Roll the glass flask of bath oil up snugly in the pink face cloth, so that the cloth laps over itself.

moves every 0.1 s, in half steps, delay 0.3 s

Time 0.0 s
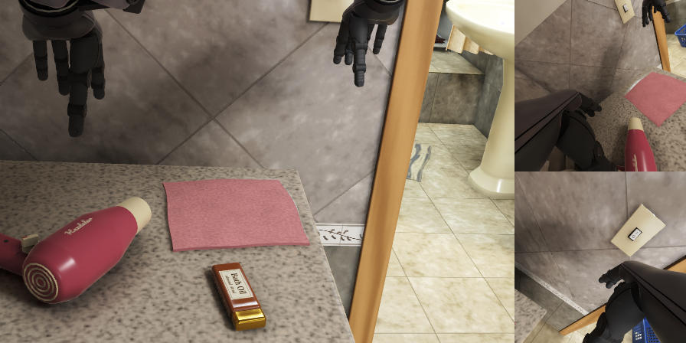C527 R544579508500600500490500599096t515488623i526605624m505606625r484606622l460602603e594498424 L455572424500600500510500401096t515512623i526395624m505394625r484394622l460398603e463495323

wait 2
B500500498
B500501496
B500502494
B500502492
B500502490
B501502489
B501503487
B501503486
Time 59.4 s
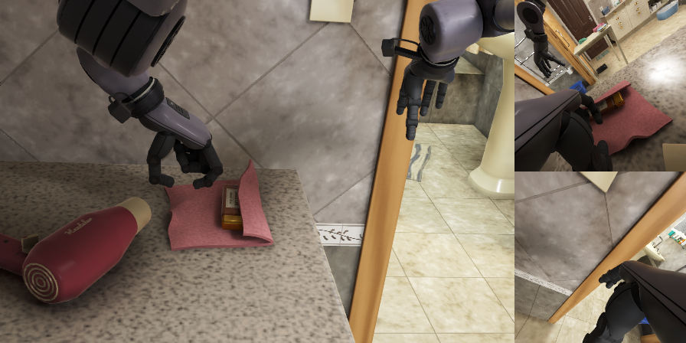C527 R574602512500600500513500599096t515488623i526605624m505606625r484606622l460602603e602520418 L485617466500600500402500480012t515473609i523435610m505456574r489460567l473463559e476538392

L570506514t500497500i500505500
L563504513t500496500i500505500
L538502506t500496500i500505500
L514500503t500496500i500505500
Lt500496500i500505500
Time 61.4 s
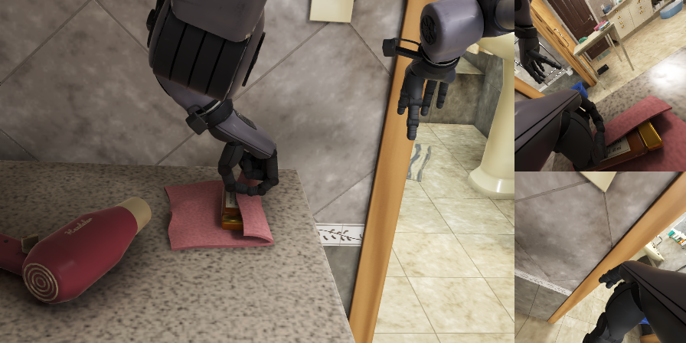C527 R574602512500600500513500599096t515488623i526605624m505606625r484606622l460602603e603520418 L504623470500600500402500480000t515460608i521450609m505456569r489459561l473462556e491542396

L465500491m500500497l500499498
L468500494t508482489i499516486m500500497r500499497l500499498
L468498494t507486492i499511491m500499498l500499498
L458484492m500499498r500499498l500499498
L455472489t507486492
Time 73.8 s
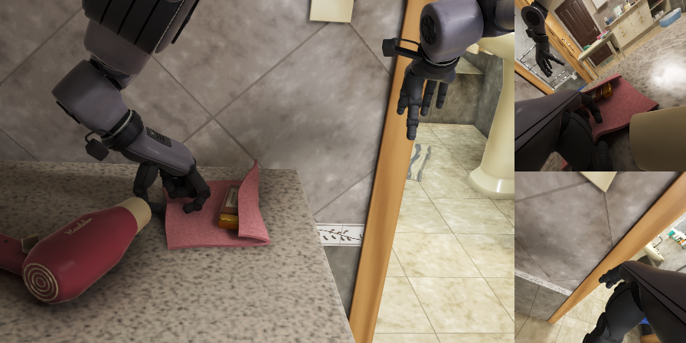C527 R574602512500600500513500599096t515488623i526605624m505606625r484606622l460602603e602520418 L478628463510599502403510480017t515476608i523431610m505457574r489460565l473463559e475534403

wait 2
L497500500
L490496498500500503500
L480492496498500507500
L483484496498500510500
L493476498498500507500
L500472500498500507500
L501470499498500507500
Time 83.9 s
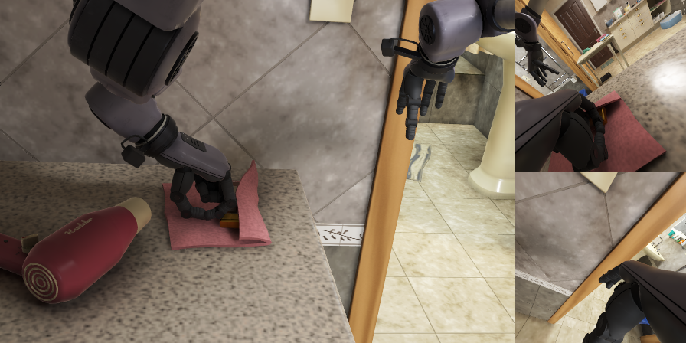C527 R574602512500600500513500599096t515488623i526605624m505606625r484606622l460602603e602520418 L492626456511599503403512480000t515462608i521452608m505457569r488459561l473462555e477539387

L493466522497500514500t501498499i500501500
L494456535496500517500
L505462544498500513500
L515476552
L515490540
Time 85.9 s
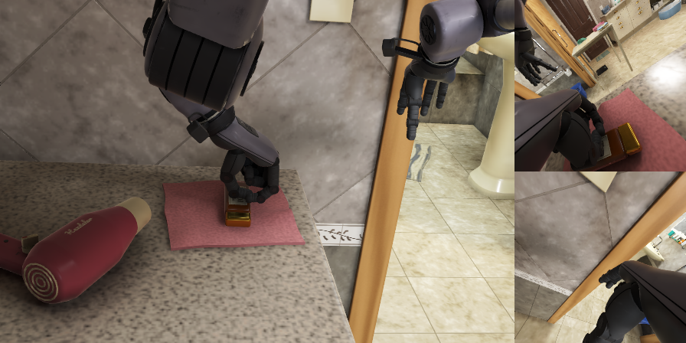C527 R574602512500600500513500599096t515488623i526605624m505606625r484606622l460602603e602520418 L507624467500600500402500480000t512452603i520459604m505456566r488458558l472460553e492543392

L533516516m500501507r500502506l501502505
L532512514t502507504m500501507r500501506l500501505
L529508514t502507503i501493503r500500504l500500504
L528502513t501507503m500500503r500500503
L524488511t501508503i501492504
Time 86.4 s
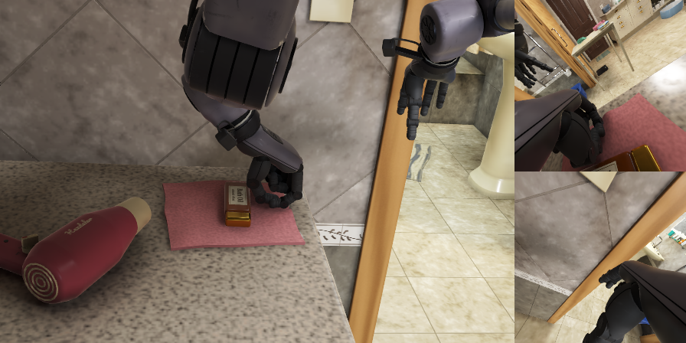C527 R574602512500600500513500599096t515488623i526605624m505606625r484606622l460602603e602520418 L517627470500600500402500480000t512452605i521455606m505456568r489459561l473462555e500544397

L517474509
L504458504t501508503i501492504
L494450503i501491504l500501501
L494466500t500509503
L497486500t500507503
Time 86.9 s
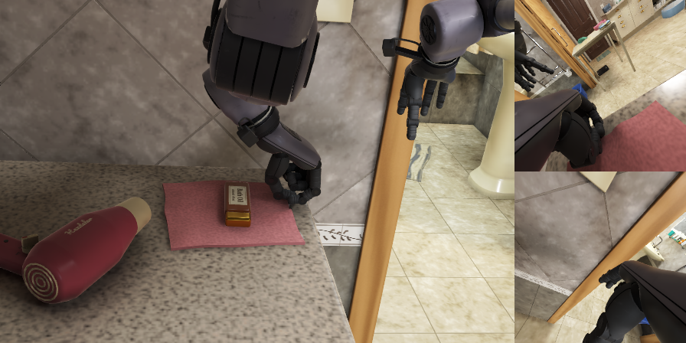C527 R574602512500600500513500599096t515488623i526605624m505606625r484606622l460602603e602520418 L523625473500600500402500480000t511452605i521455606m505457574r489460566l473462559e504544398

Lt500501500i500500499m500500498r500500498l500499498
Lt502489494i499510493m500500497r500500497l500500498
L497500500t504485492i499514490l500500498
L484496501500498500500t503497499i500502498m500500499r500500499
L467494500500496500500t499519507i502481507m500500502r500500502l500500501
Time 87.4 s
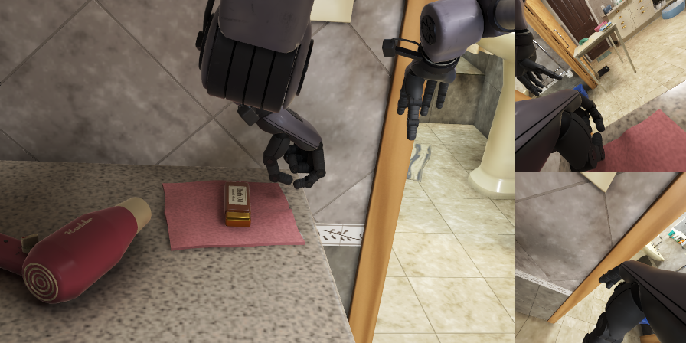C527 R574602512500600500513500599096t515488623i526605624m505606625r484606622l460602603e602520418 L522619473500600500402500480000t511459607i521447609m505457573r489460564l473462559e503544396

L457492501500496500500t499533508i503470508m500500503r500500503l500500502
L457492501500496500500t501530506i503470506
L460492501500496500500t503520502
L459492500500496500500t503507500i501494500
L459492500500496500500
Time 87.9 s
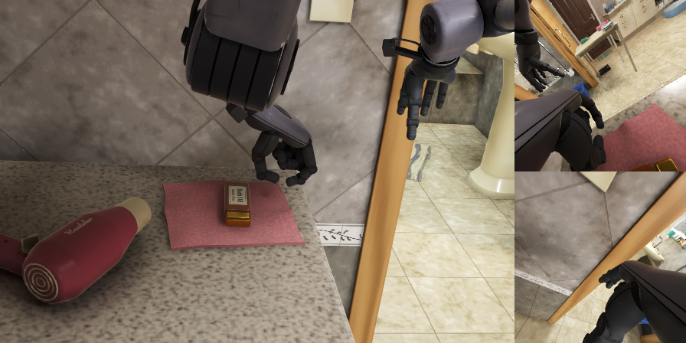C527 R574602512500600500513500599096t515488623i526605624m505606625r484606622l460602603e603520418 L516617473500600500402500478020t511477612i523429614m505457573r489460565l473463559e497544395

L459490500500496500500
L460490501500496500500t501499500i500501500
L460492501
L474496502500498500500
Li500501500
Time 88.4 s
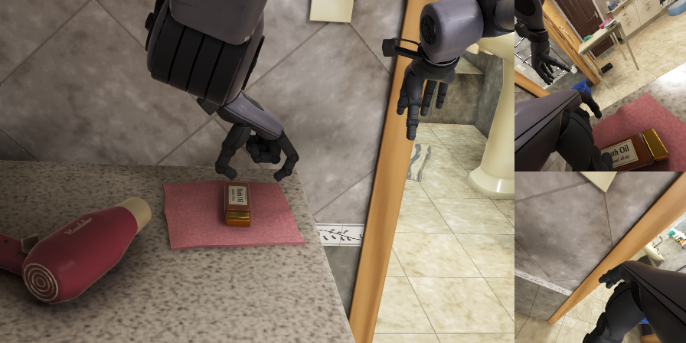C527 R574602512500600500513500599096t515488623i526605624m505606625r484606622l460602603e603520418 L506615473500600500403500474037t514489613i524418614m505457574r489460566l473463559e489542394

hold
Lt501500500
hold
hold
hold
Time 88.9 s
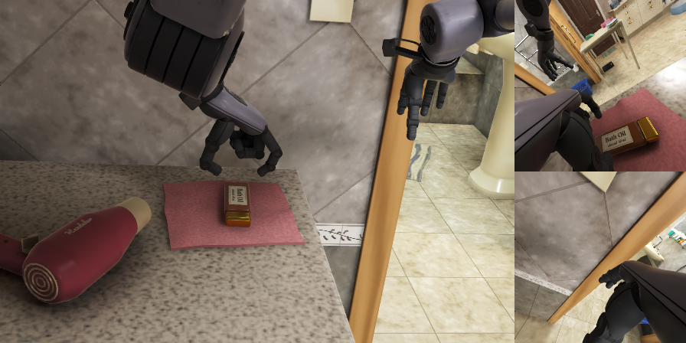C527 R574602512500600500513500599096t515488623i526605624m505606625r484606622l460602603e603520418 L501614473500600500404500473035t515488613i524419614m505457574r489460566l473463559e486541394

L502518487500502500500
L504538478500504500500
L504548478
L502546485500502500500
L500540494
L500534497
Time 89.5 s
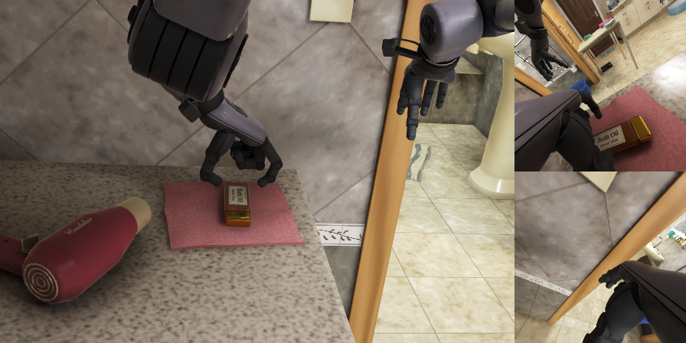C527 R574602512500600500513500599096t515488623i526605624m505606625r484606622l460602603e602520418 L502620470500600500403500475035t516488613i524419614m505457574r489460566l473463559e488542394

L500520500
hold
hold
hold
Lt500498498i500502498
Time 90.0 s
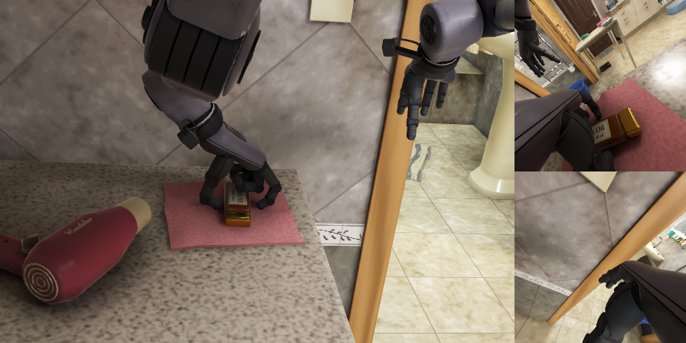C527 R574602512500600500513500599096t515488623i526605624m505606625r484606622l460602603e602520418 L502627470500600500403500475035t516488612i524419614m505457574r489460566l473463559e490542396

Lt500495496i500505496
hold
Lt500496498i500504498
Lt500496499i500503499
Lt500493500i500505500
Li500505500
Lt500497500i500505500
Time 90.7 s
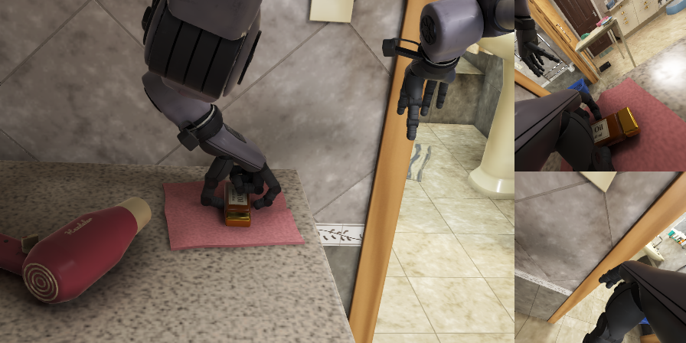C527 R574602512500600500513500599096t515488623i526605624m505606625r484606622l460602603e602520418 L502627469500600500403500475028t516483609i524424610m505457574r489460566l473463559e490542396

Lt500496499i499505498m500500499r500500499l500500499
Lt501490496i499511495m500500497r500500497l500500498
Lt502484495i499515493l500500497
Lm500500497r500500497
Lt502483495i499516493m500500497r500500497l500500498
Lm500500497l500500498
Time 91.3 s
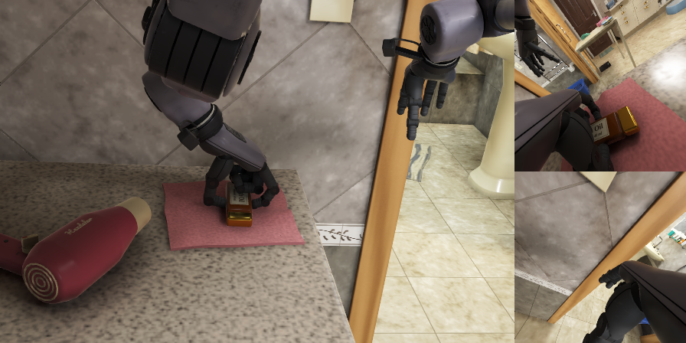C527 R574602512500600500513500599096t515488623i526605624m505606625r484606622l460602603e602520418 L502627469500600500403500475021t515478608i523429609m505457572r489460564l473462558e490542396

Lm500500497r500500497l500500498
L500498500
L496488498500496500500m500500497r500499497l500499498
L489480494500488500500
L479484489500480500500m500500497r500499498l500499498
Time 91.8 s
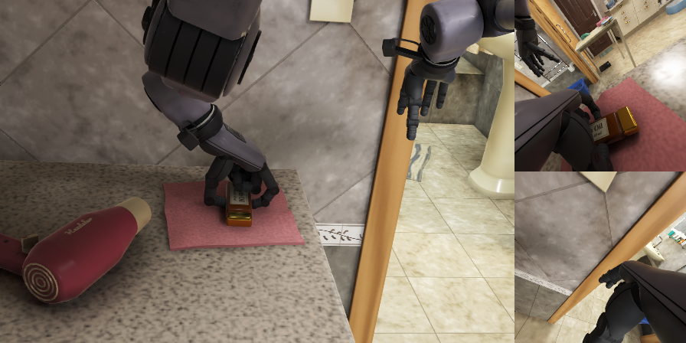C527 R574602512500600500513500599096t515488623i526605624m505606625r484606622l460602603e602520418 L502627469500600500403500475020t515478609i523429609m505456568r489460560l473462555e490542396

L478496488500476500500
L483510491500484500500
L493518495m500499499r500499499l500499499
L499514501
hold
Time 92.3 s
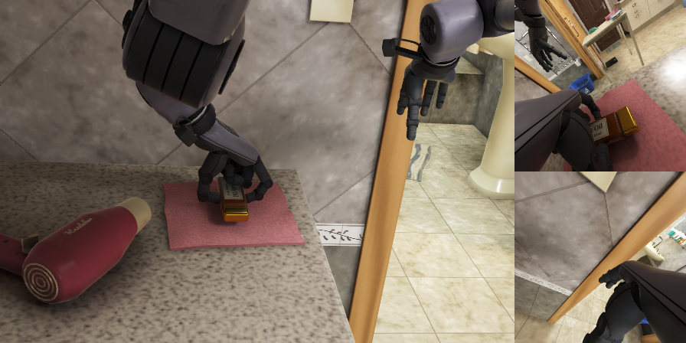C527 R574602512500600500513500599096t515488623i526605624m505606625r484606622l460602603e602520418 L498625467500600500408500462020t515478609i523429609m505456564r488458556l473461552e486542389

L500500500
hold
Lt502487496i499513495
Lt501496499i500505499
Lt500501500i500499500
hold
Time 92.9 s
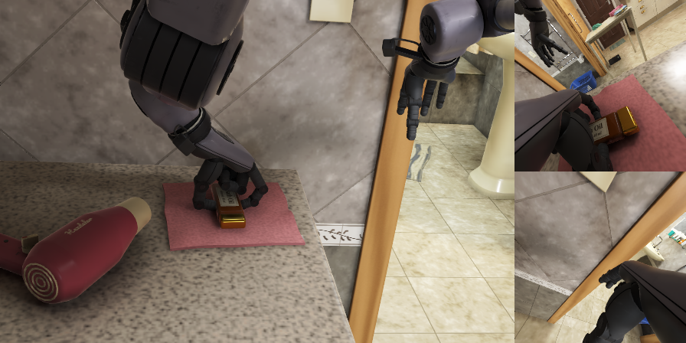C527 R574602512500600500513500599096t515488623i526605624m505606625r484606622l460602603e603520418 L498627467500600500408500461021t515478609i523429610m505455563r488457556l472460551e486542390

Lt500501500i500499500
Li500499500
Lt500503500i500497500
Lt500504500i500496499
Lt500503500i500497500m500500501r500500501l500500501
Lm500501505r500501505l500501504
Lm500502507r500503506l501502505
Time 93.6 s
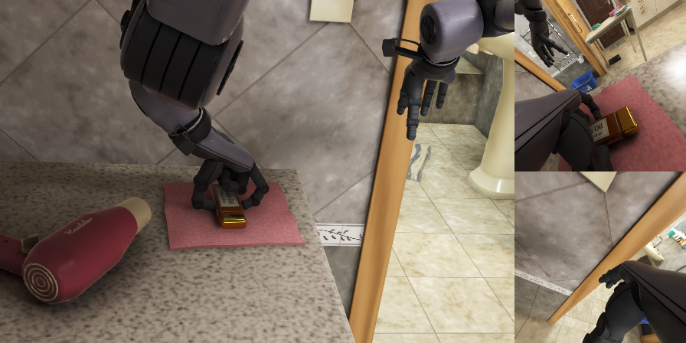C527 R574602512500600500513500599096t515488623i526605624m505606625r484606622l460602603e602520418 L498627467500600500408500461025t515481609i523426610m505455563r488457556l472460551e486542390

Lt501501500m500501507r500502507l500502505
Lm500500506r500501505l500501504
Lr500500504l500500503
L500498500m500499503
L500480500
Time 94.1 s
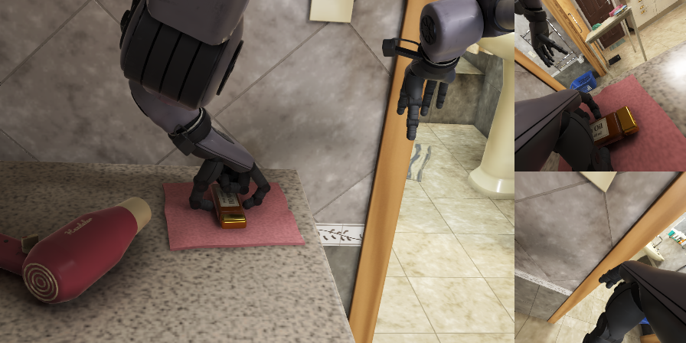C527 R574602512500600500513500599096t515488623i526605624m505606625r484606622l460602603e602520418 L498627467500600500408500461029t515484609i524423610m505457571r489460563l473463557e486542390

L503464500m500500501
L508464503500510500500
L513476505500520500500
L517484509500526500500
L517490506500526500500
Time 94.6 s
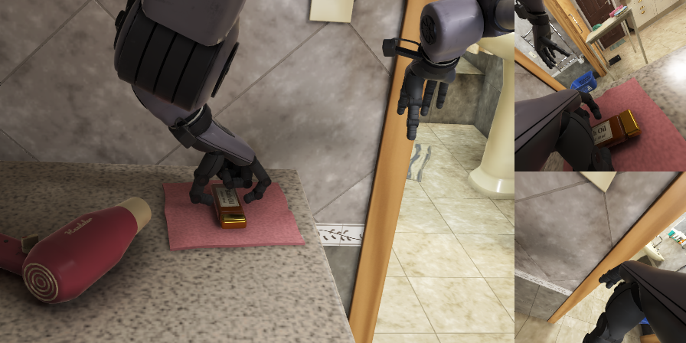C527 R574602512500600500513500599096t515488623i526605624m505606625r484606622l460602603e602520418 L498622467500600500408500462030t515484609i524423610m505456574r489460566l473462559e485542388

L513496505499516499500
hold
hold
hold
L522502507t500499500i500501500
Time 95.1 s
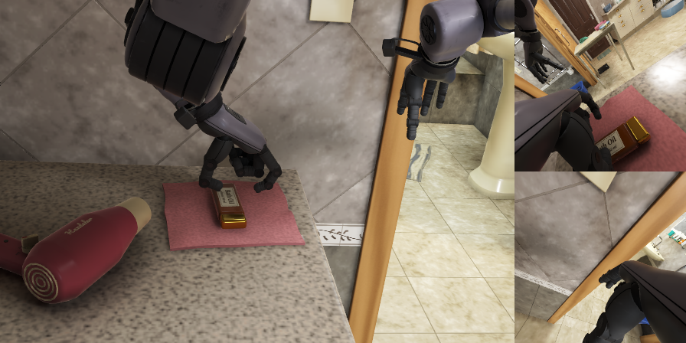C527 R574602512500600500513500599096t515488623i526605624m505606625r484606622l460602603e603520418 L502620468500600500402500479030t515484609i524423610m505457574r489460566l473462559e487542393

L545504513t500496500i500504500
L566506519i499505500
L567506520t500496500i500505500
L564506520t500495500i500505500
L553504517
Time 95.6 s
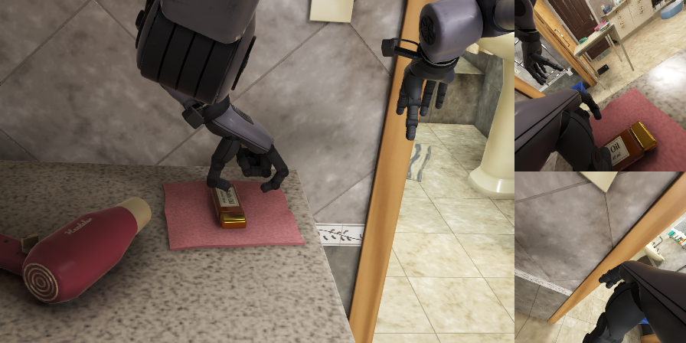C527 R574602512500600500513500599096t515488623i526605624m505606625r484606622l460602603e603520418 L507620470500600500402500479026t515482609i523425610m505457574r489460566l473462559e493543395

L531502510
L511500503t500501499i500502499
Lt500497498i499506497m500500498r500500498l500500499
Lt500500499i500500501m500500499r500500501l500500501
L500504500501500501500t500499500i500501500r500500501l500500501
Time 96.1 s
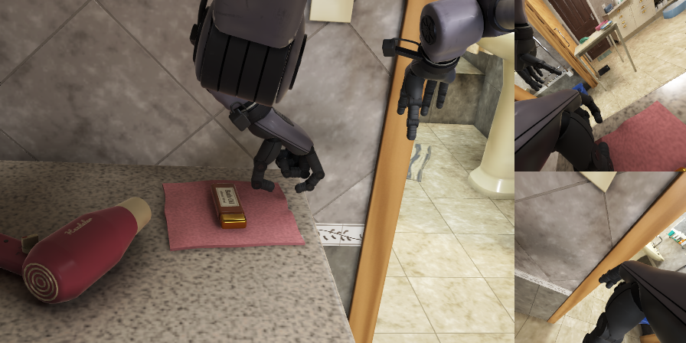C527 R574602512500600500513500599096t515488623i526605624m505606625r484606622l460602603e602520418 L520621474500600500402500479018t516476609i523431610m505457574r489460566l473462559e502544398

L500520500500500508500i500497501m500500501
L503538500497500514500
L504538502497500511500
L501530499
L499516499
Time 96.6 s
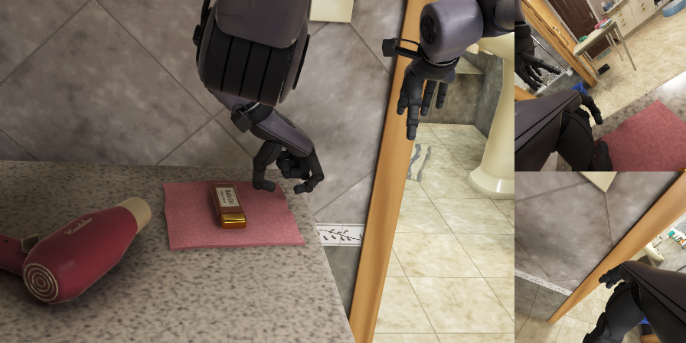C527 R574602512500600500513500599096t515488623i526605624m505606625r484606622l460602603e602520418 L520623474498600500402498479016t516476608i523433609m505457574r489460566l473462560e503544398

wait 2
Lt500499501i500501501
Lt500496501i500504501
hold
Li500505500
Lt500498501i500505500
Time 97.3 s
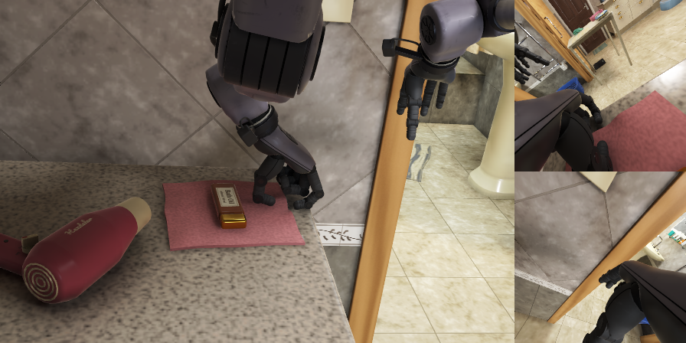C527 R574602512500600500513500599096t515488623i526605624m505606625r484606622l460602603e602520418 L520629474493600498402492479016t516475608i523432609m505457574r489460566l473462560e506543402

Li500505500
Lt500498501i500505500
Lt500497501i500505500
Lt500499501i500505500
Lt500501500i500506500
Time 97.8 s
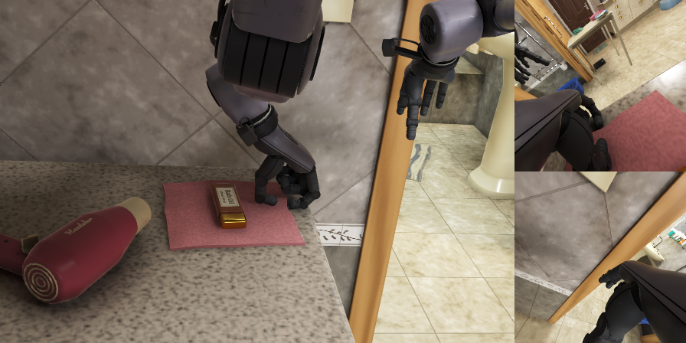C527 R574602512500600500513500599096t515488623i526605624m505606625r484606622l460602603e602520418 L520629474492600498403492479008t516471608i522439610m505457574r489460566l473462560e506543402

Lt500499500i500502499
L500504497t500495499i500504498m500500499r500500499l500500499
Lt500492498i499505496m500500497r500500497l500500497
L500502497
Lm500500497r500500497l500500497
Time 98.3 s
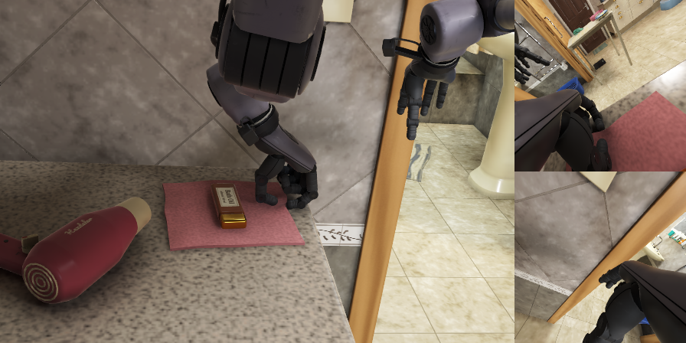C527 R574602512500600500513500599096t515488623i526605624m505606625r484606622l460602603e603520418 L520629475493600498403492479007t516472608i522444611m505457574r489460566l473462560e506543402

Lm500500497r500500497l500500498
Li500503499m500500497r500500497l500500498
Lt501498500m500500497r500500497l500500498
Lt501498500i500503499m500500497r500499497l500500498
Lt501497500i500504499m500500497l500499498
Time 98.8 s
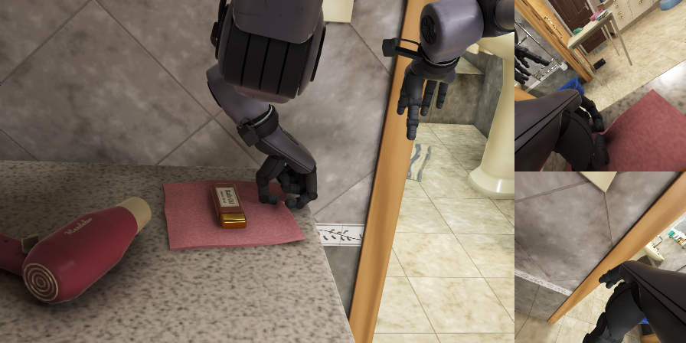C527 R574602512500600500513500599096t515488623i526605624m505606625r484606622l460602603e603520418 L520629474493600498403492479000t515465607i521447608m505456569r489460562l473462556e506543402

L497498500502500496500m500500497r500499498l500499498
L494488500505500482500t501496499i500505498m500499498r500499498
L490480498507500469500t500496499m500499498l500499499
L487474498507502464500t500496499r500499499l500499499
L486470499506502465500r500499499
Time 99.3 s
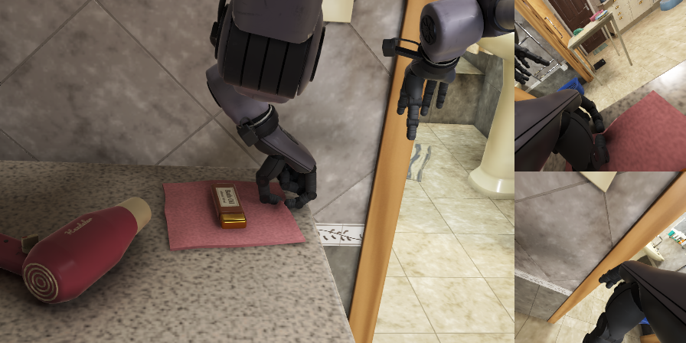C527 R574602512500600500513500599096t515488623i526605624m505606625r484606622l460602603e603520418 L520628474495600499402495479000t516465607i521449609m505456565r488459558l473461553e504543401

L482466498506500471500i500505498l500499499
L478468496504500480500t501496499
L486480497502500490500
L497492500500500494500t501495498
Li500505497
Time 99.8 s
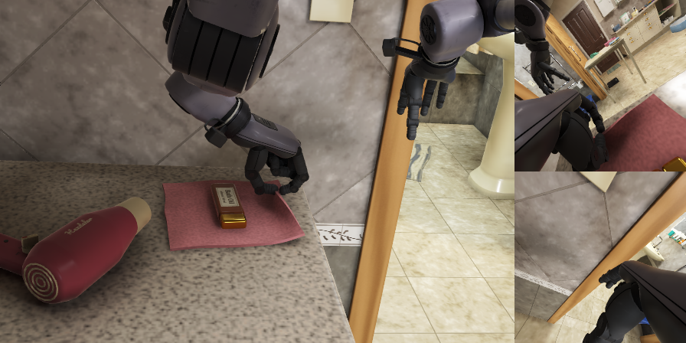C527 R574602512500600500513500599096t515488623i526605624m505606625r484606622l460602603e603521418 L518622474520598505404521480000t515464607i521449609m505455563r488457556l472460551e494541400

hold
hold
hold
hold
L482494498500500497500
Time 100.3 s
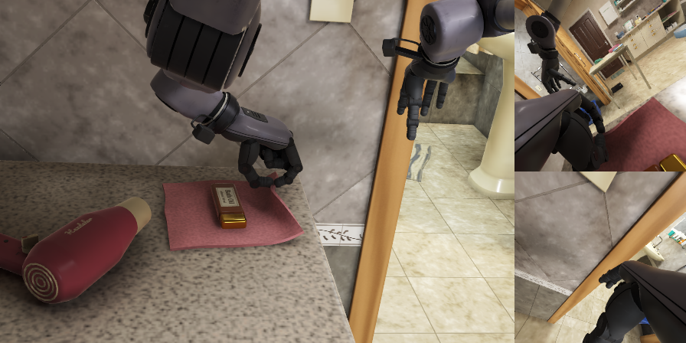C527 R574602512500600500513500599096t515488623i526605624m505606625r484606622l460602603e602520418 L516619474525597505405526481000t515464608i521450609m505455563r488457556l472460551e490541399

L464490493502500496500t501494498i500506497
L450490489502500496500
L452494489500500494500
L454498491500500494500
L454500491500500494500
L452506489500500494500
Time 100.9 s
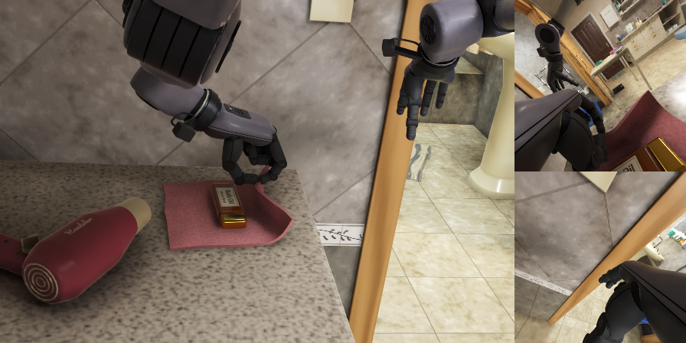C527 R574602512500600500513500599096t515488623i526605624m505606625r484606622l460602603e603520418 L508617472529596506406529481000t515463608i521450610m505455563r488457556l472460551e484539399

L454510491500500494500t501494498
L456516494502500496500
L458520492
L464522493t501494497i499506496
L472520493
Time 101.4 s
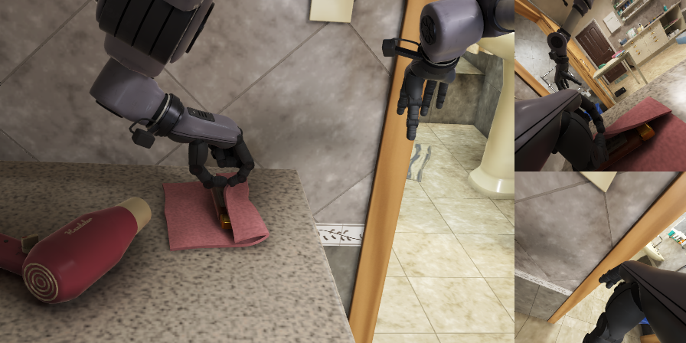C527 R574602512500600500513500599096t515488623i526605624m505606625r484606622l460602603e603521418 L498619470533594507408534481000t515463608i521450610m505455563r488457556l472460551e479536402

L486512497
Lt502493497i500505497
hold
hold
Li500505497
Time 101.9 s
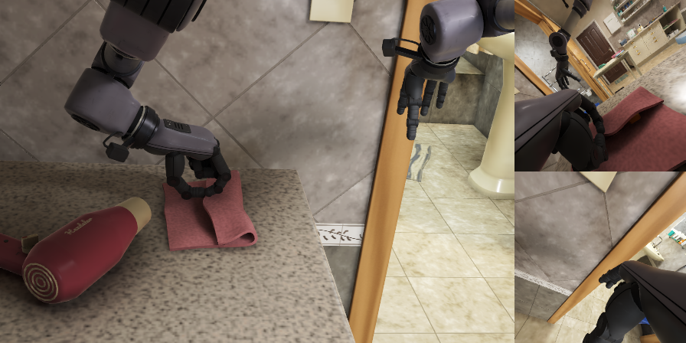C527 R574602512500600500513500599096t515488623i526605624m505606625r484606622l460602603e602520418 L491623468533594507408534481000t515462608i521453608m505455563r488457556l472460551e479531412

L497500500500500503500t501496498i500504497
L496502498498500507500t501503500i501496500m500501503r500501503l500501503
L494502497497500511500t501511501i502485501m500500506r500502508l501502506
L494500500498500513500t501515502i502480501m500502508r500501507l500501506
L494500500498500513500t500512502m500501508r500501506l500501505
L493500498498500513500t500506500m500500505r500501504l500501503
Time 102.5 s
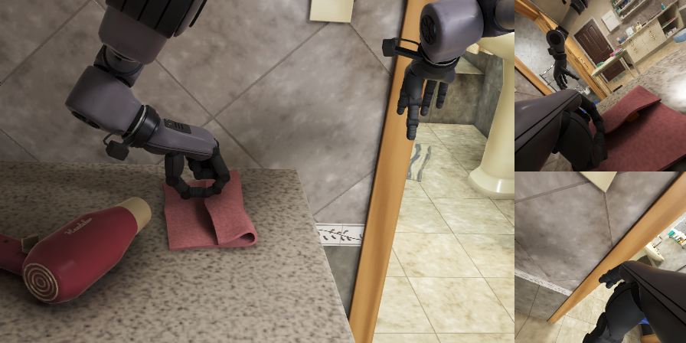C527 R574602512500600500513500599096t515488623i526605624m505606625r484606622l460602603e602520418 L490623468529596506406530481000t516464608i521447608m505456566r488459559l473461554e478532408

L493502498498500513500
L492502500498500513500
L486496497498500513500
L475482490498500513500
L463476480496500517500
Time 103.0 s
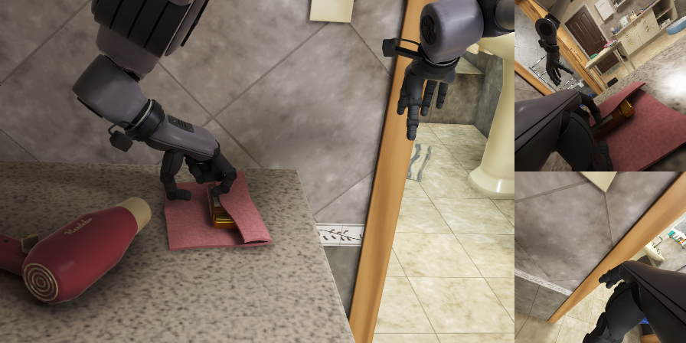C527 R574602512500600500513500599096t515488623i526605624m505606625r484606622l460602603e603520418 L488623468519598504404519480017t516476609i523432609m505457574r489460566l473462559e477535403

L455488471496500522500
L460502471496500522500
L477506483
L493502495498500504500
hold
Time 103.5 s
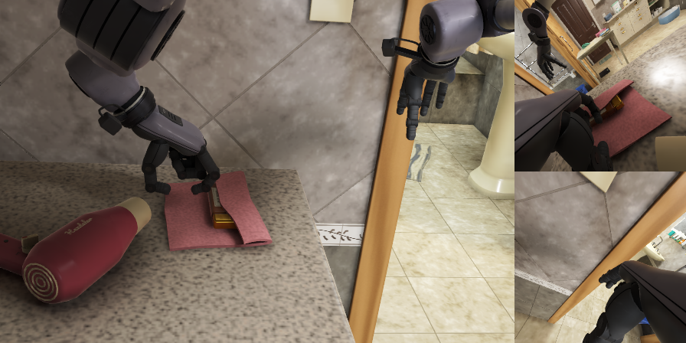C527 R574602512500600500513500599096t515488623i526605624m505606625r484606622l460602603e602520418 L479620463503600501402504480017t516476608i523432609m505457574r489460566l473463559e473535394

hold
L500500500
Lt500499500i500501500
L510500508502500496500t500495500i500504500
L521500514502500490500i500505500
L529502517503500486500i500505500
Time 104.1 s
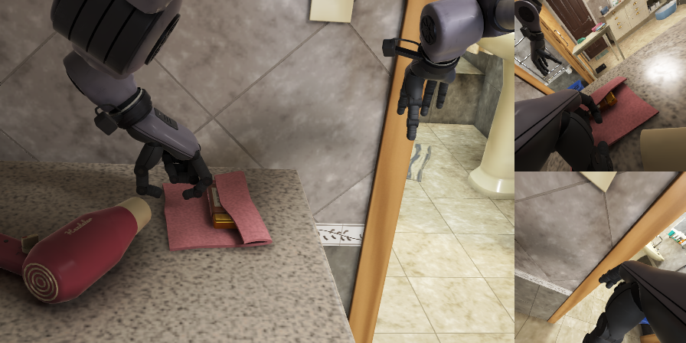C527 R574602512500600500513500599096t515488623i526605624m505606625r484606622l460602603e602520418 L477621461500600500402500480017t516476608i523432609m505457574r489460566l473463559e472535391

L529506517503500486500i500505500
L525516512502500490500t500499500i500505500
L522524509t500498500i500505500
L514520503t500497500i500505500
Lt500496500i500505500
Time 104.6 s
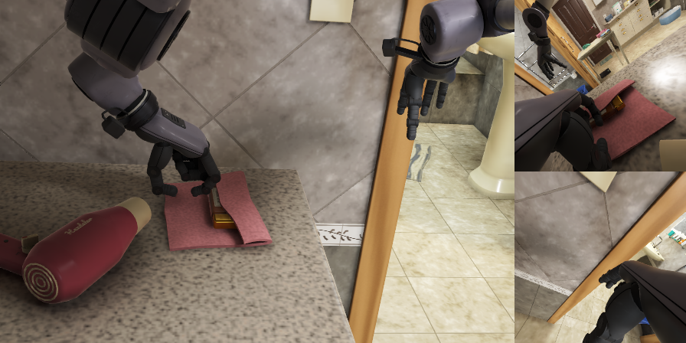C527 R574602512500600500513500599096t515488623i526605624m505606625r484606622l460602603e602520418 L483622465509600502403509480008t516471608i522439609m505457574r489460566l473463559e475536397

Lt500496500i500505500
Lt500496500i500505500
Lt500496500i500504500
Lt500496500i500503500
Lt500496500
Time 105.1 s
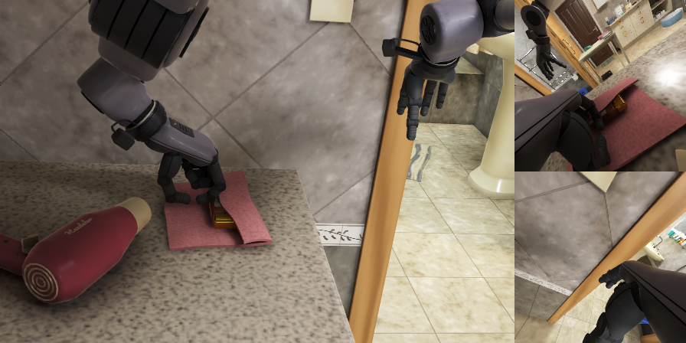C527 R574602512500600500513500599096t515488623i526605624m505606625r484606622l460602603e602520418 L485625466510599502403510480000t516467609i522446609m505457574r489460566l473463559e478536399

Lt500495500
Lt500495500
Lt500499499i500502499
Lt501498498i500504498m500500498r500500498l500500499
L503508500m500500497r500500497l500500498
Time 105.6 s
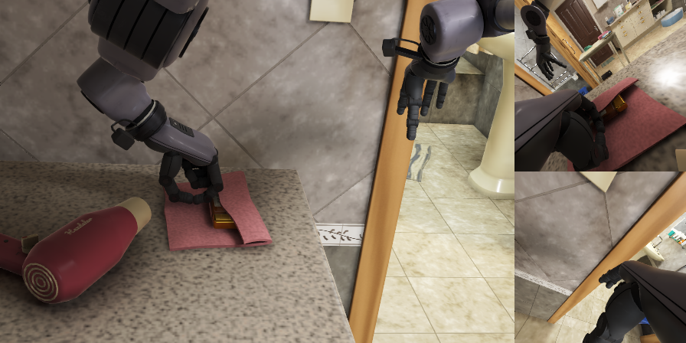C527 R574602512500600500513500599096t515488623i526605624m505606625r484606622l460602603e602520418 L485625466510599503403510480000t516461609i521449610m505457574r489460566l473463559e478536399

L507516502i500503498m500500497r500500497l500500497
L514516503t500497498m500500497r500500497
L517506504m500500497r500499498l500499498
L508492500500500503500t501490495i499509494m500500498
L499478496498500504500t504482489i499516487m500500498r500499498l500499499
